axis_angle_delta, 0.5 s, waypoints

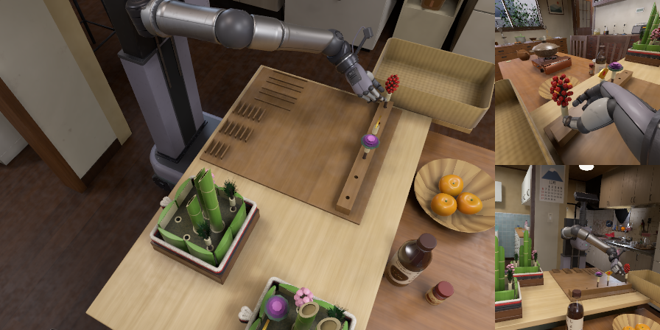R 699 -11 92, 71 33 -62, 43 -91 0, 13, tips 13 21 104, 13 57 105, 5 37 62, -9 33 55. Base. Camera 733 -823 851, -29 48 -83, 89 46 -4

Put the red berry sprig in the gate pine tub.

position: 1.2 0.5 -0.1; rotation: 0.36 -0.90 -0.26 1.8; thumb: 0.0 0.0 0.0; index: 0.0 0.0 0.0; middle: 0.0 0.0 0.0; ring: 0.0 0.0 -0.1
base: 0.0 0.0 0.0
